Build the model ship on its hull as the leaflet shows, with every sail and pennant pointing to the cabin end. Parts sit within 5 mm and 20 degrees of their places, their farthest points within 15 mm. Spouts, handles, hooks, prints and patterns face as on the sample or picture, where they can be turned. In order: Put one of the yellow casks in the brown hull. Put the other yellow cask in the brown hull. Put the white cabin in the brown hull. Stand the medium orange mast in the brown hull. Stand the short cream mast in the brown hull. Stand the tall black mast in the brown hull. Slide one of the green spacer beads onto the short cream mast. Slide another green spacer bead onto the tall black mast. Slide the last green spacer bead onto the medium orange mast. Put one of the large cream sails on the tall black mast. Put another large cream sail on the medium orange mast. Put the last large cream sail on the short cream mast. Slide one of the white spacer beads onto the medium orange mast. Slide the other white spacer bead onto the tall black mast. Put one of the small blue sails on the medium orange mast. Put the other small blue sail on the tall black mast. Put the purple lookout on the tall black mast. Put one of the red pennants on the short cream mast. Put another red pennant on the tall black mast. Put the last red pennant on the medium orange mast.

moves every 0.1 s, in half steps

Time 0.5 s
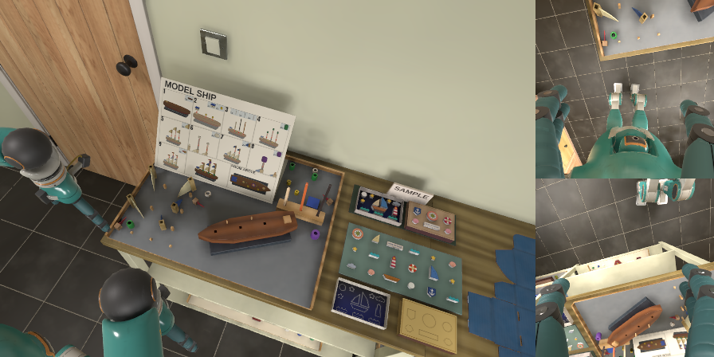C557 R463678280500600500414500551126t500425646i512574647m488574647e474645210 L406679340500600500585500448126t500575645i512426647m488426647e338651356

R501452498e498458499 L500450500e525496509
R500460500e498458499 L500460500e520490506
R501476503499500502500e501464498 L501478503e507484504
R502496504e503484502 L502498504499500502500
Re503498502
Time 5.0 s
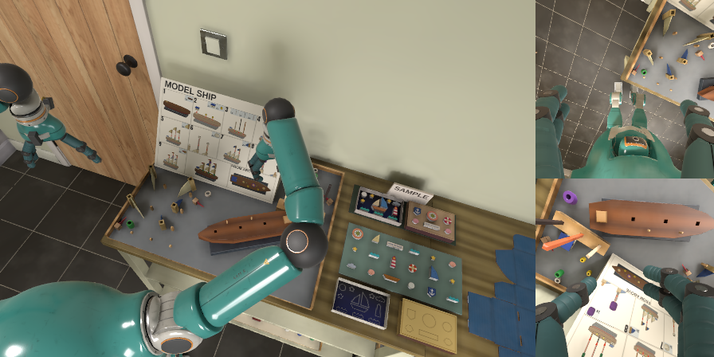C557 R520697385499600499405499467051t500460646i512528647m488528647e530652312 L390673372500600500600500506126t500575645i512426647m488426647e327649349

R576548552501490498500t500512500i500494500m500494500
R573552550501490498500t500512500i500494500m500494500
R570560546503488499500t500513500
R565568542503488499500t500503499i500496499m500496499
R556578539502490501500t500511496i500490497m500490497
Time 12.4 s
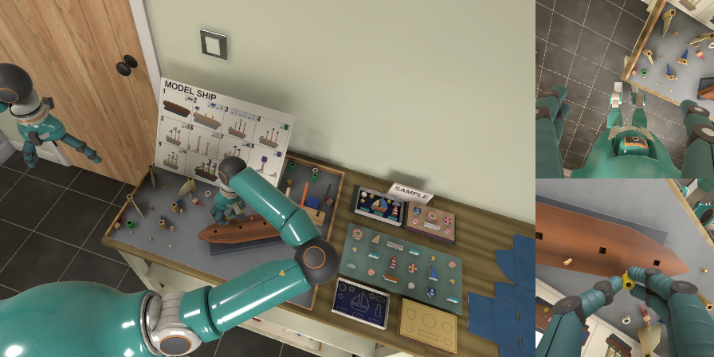C557 R489729365494600495413492451005t500489645i512511646m488513646e539666309 L390673372500600499600500506126t500575645i512426647m488426647e327649349

R500512500
R500516500
hold
R500504500
hold
hold
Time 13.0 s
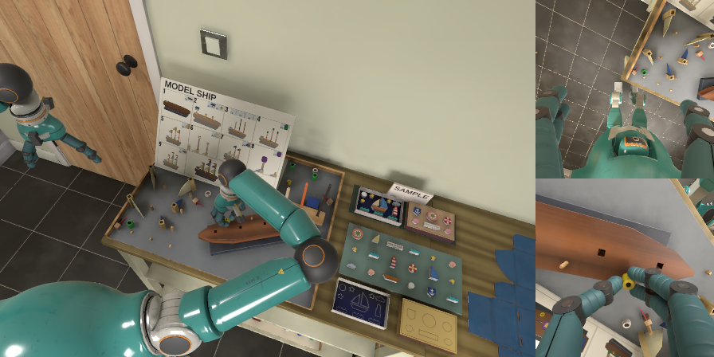C557 R489732364494600495413492451005t500489645i512511646m488513646e539665309 L390673372500600499600500506126t500575645i512426647m488426647e327649349

R500504500
R500508500
R500510500
R500508500
hold
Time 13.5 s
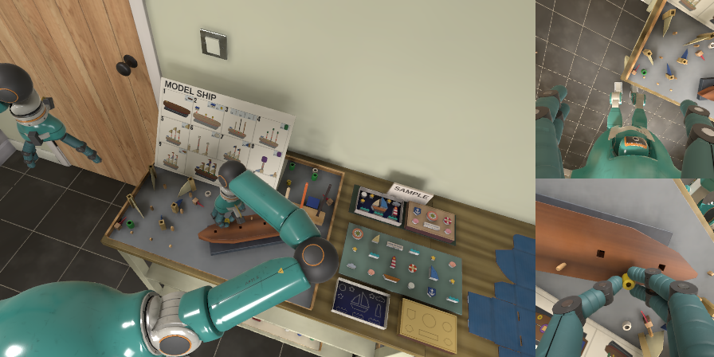C557 R489734364494600495413492451005t500490645i512511646m488513646e539665309 L390673372500600499600500506126t500575645i512426647m488426647e327649349

R500502500
hold
hold
Rt500503499i500498500m500496499
Rt500499500i500499500m500499500
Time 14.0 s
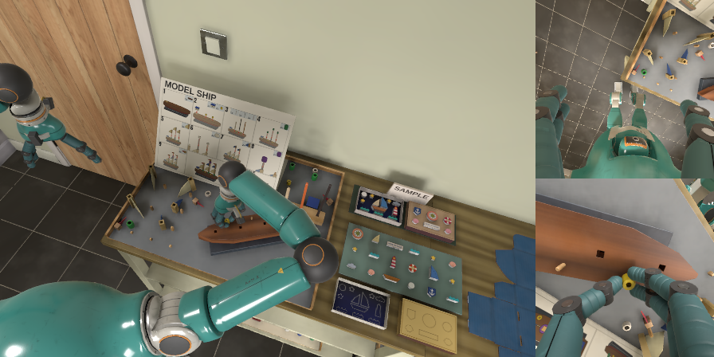C557 R489734364494600495413492451006t500490645i512512646m488513646e539665309 L390673372500600499600500506126t500575645i512426647m488426647e327649349

Rt500498500i500501500m500502500
Rt500497500i500503500m500503500
Rt500497500i500504500m500504500
Rt500493500i500508500m500507500
Rt500493500i500507500
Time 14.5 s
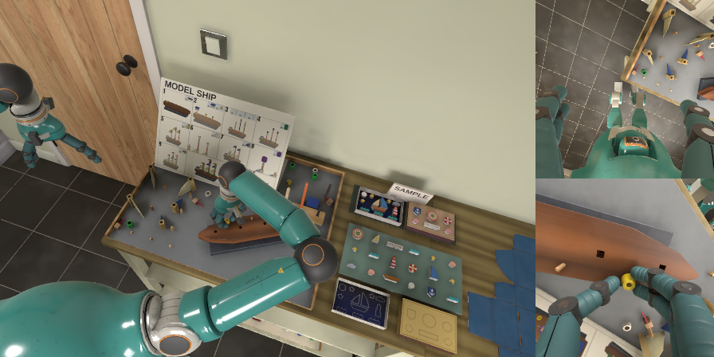C557 R489734364494600495413492451013t500486645i512515646m488517646e539665309 L390673372500600499600500506126t500575645i512426647m488426647e327649349

Ri500504500m500502500
hold
hold
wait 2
R500486500
R500472500
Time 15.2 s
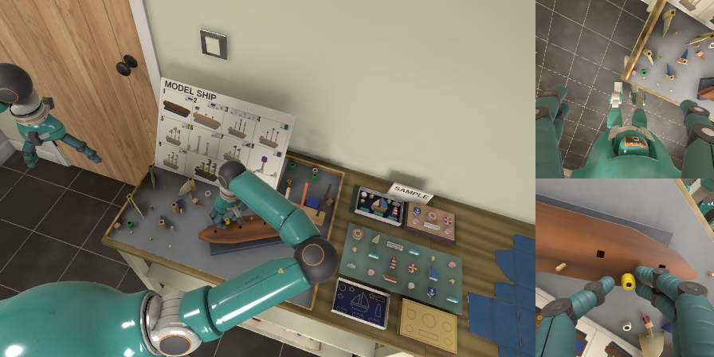C557 R489734364494600495413492451023t500479645i512520646m488520646e539665309 L390673372500600499600500506126t500575645i512426647m488426647e327649349

R500454500
R500444500
R500450500
R500466500
R500480500
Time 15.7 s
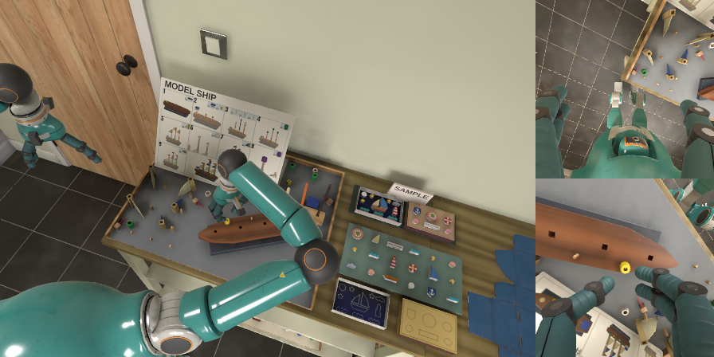C557 R489721365494600495413492451023t500479645i512520646m488520646e539665308 L390673372500600499600500506126t500575645i512426647m488426647e327649349

hold
hold
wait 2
R502500501
R505500503500502500500
R507498504500504500500
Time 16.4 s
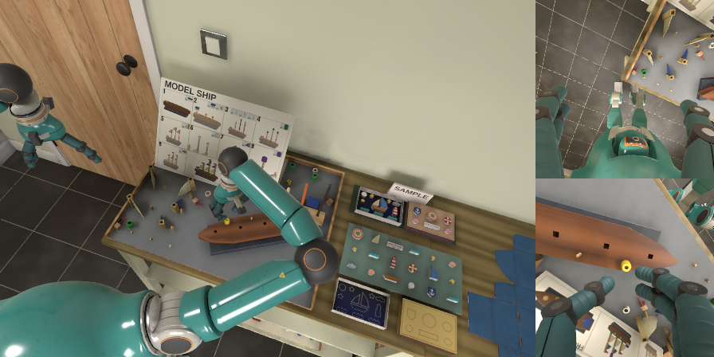C557 R490720365494600495412492452023t500479645i512520646m488520646e539665308 L390673372500600499600500506126t500575645i512426647m488426647e327649349

R507498507500506500500
R511496509502510501500
R512496510501512503500
R513496513501512503500
R516496515501512503500
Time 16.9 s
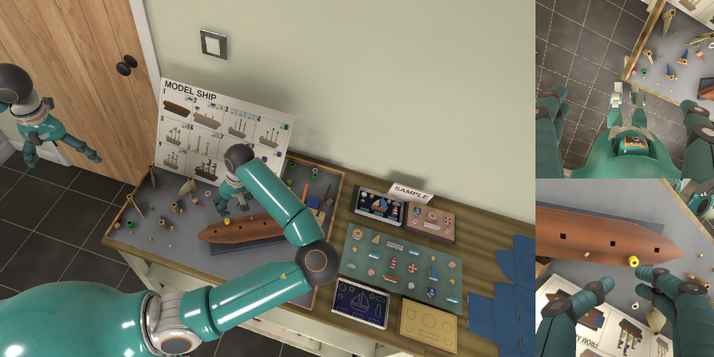C557 R493719367492600496409491460023t500479645i512520646m488520646e539666308 L390673372500600499600500506126t500575645i512426647m488426647e327649349

R518496516501514503500
R521494516501516503500
R522494517501518503500
R523494520501520503500
R523494520501520503500
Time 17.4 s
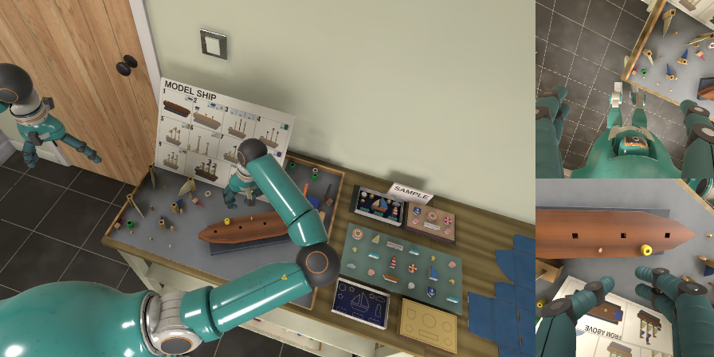C557 R498718372489599498404489474023t500479645i512520646m488520646e540667308 L390673372500600499600500506126t500575645i512426647m488426647e327649349

R525494521500522504500e507508504
R526496522500522504500e504510505
R526494526498524506500e505512508
R528494527498526506500e503512509
R528496527498528506500e502510508
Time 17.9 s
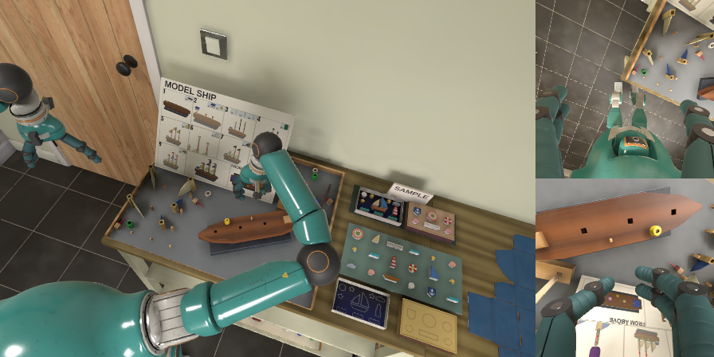C557 R505716378484599500401484496023t500479645i512520646m488520646e541669309 L390673372500600500600500506126t500575645i512426647m488426647e327648349

R527498525497524505500e501510510
R525498524497522505500e500510512
R522496524497522505500e499506509
R522496521497522505500e498502511
R521494523498524503500e497500512
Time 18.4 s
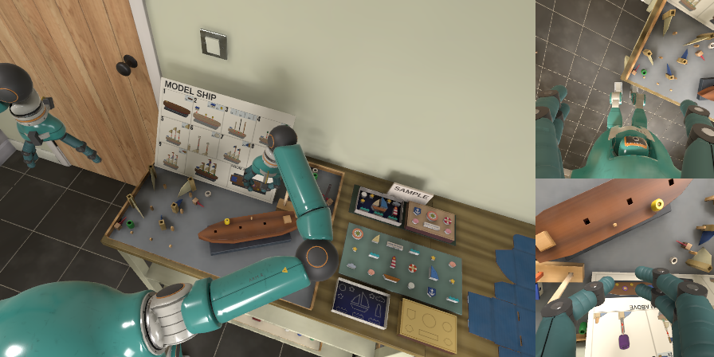C557 R512715384479598501404479518023t500479645i512520646m488520646e541671312 L390673372500600500600500506126t500575645i512426647m488426647e327648349

R521496523498522503500e497502512
R519496522498520503500e496500514
R517492521496520502500e495498516
R517492521496522502500e494496517
R517492521496520502500e494498517
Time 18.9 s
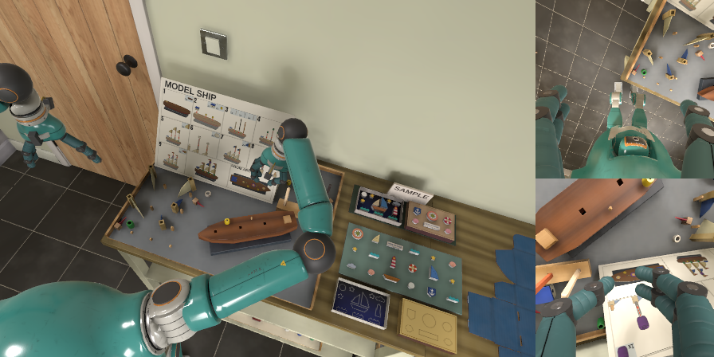C557 R516714390477597502409478535023t500479645i512520646m488520646e539671316 L390673372500600500600500506126t500575645i512426647m488426647e327648349

R517490518496518502500e493494515
R515490517497518501500e493492515
R516488515497518501500e493490510
R516488513496518500500e492490512
R516484513497518498500e492488512
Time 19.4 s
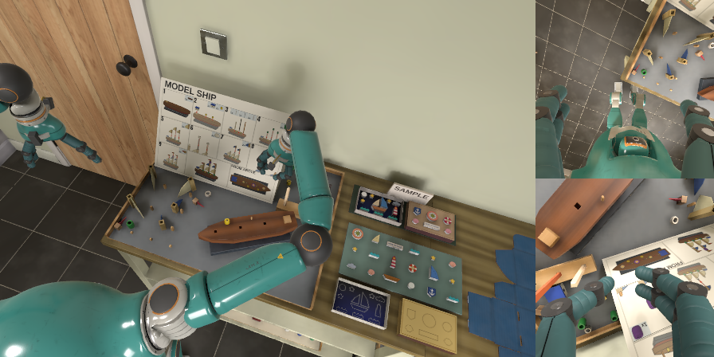C557 R521711394476597503418479552023t500479645i512520646m488520646e538669319 L390673372500600499600500506126t500575645i512426647m488426647e327648349

R514486511498516499500e493488510
R514484511498514499500e493488507
R515484510498514499500e493488507
R515484507498514499500e494488506
R513486506498512499500e494488506
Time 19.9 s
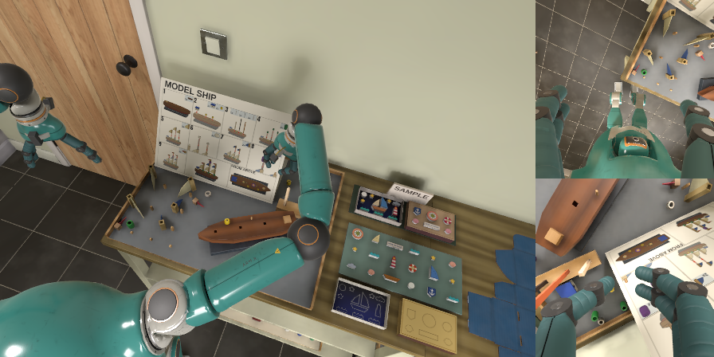C557 R525707397478597504425480563023t500479645i512520646m488520646e536666321 L390673372500600499600500506126t500575645i512426647m488426647e327648349

R511486505499510497500e495490504
R511486505499510497500e495490504
R512488503500510500500e496490502
R511490502500508500500e497492501
R509492501500506500500e498494499
